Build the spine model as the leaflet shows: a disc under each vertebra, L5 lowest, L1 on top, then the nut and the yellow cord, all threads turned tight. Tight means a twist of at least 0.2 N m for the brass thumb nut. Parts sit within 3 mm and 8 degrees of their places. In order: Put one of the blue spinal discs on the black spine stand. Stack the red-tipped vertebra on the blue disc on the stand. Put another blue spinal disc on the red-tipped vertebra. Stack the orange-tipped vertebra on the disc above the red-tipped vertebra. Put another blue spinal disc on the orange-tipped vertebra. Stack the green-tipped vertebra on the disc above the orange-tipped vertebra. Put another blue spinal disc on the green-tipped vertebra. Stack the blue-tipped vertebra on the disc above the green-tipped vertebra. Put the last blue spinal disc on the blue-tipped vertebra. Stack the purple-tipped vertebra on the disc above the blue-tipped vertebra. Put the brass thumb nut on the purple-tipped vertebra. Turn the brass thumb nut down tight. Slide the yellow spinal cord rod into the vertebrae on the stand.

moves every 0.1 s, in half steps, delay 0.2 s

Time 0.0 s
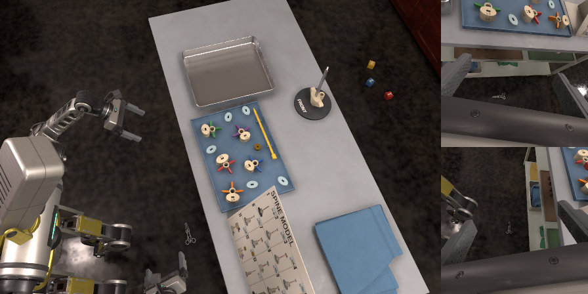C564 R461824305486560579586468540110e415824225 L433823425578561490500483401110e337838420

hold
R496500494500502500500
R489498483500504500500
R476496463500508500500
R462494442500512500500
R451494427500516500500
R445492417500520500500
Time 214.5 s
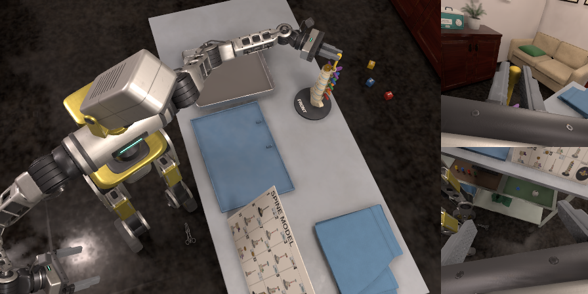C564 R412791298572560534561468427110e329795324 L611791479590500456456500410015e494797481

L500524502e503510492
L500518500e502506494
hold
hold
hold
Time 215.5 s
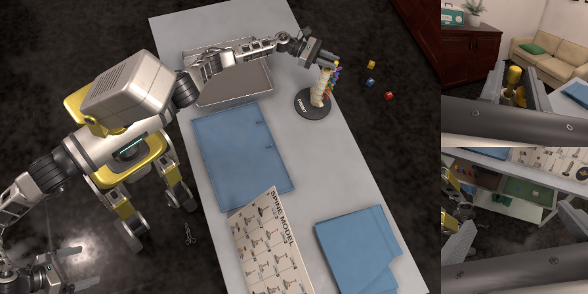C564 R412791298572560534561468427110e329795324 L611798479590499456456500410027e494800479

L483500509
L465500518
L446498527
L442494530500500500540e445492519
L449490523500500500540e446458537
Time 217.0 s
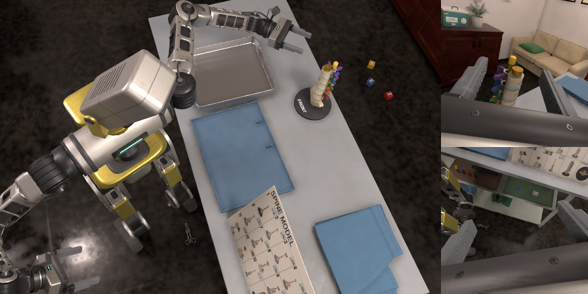C564 R412791298572560534561468427110e329795324 L582788494590500456456501410070e472757496

hold
hold
hold
hold
hold
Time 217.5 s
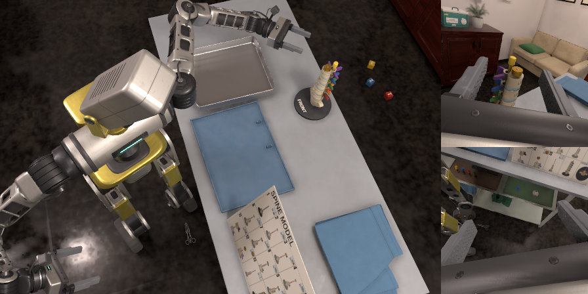C564 R412791298572560534561468427110e329795324 L582788494590499456456500410070e472757496

hold
hold
hold
hold
hold
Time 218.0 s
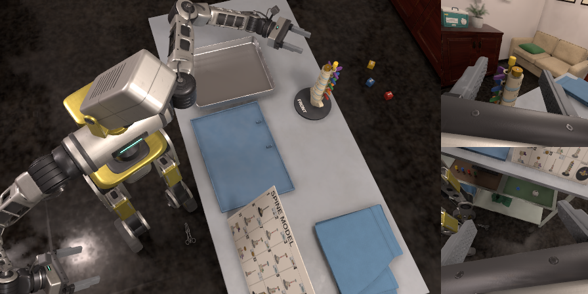C564 R412791298572560534561468427110e329795324 L582788494590499456456500410070e472757496

done
